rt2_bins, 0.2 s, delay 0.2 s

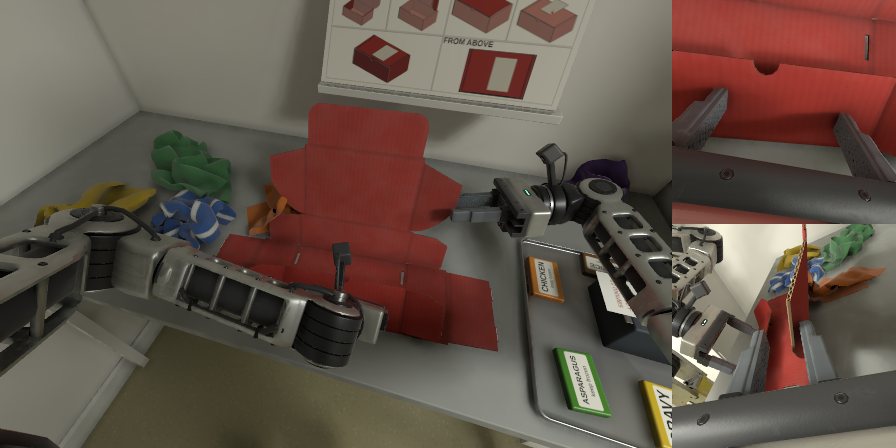R 499 -138 994, -7 99 -14, 98 4 -20, 30. L 358 24 874, 58 -7 -81, -17 -98 -3, 100. Base. Head 9 49. Camera 117 12 1357, 65 10 -75, 15 -99 0

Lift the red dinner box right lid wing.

0 125 99 132 122 139 101 194 116 139 143 135 172 131 24 128 128 128 128 128
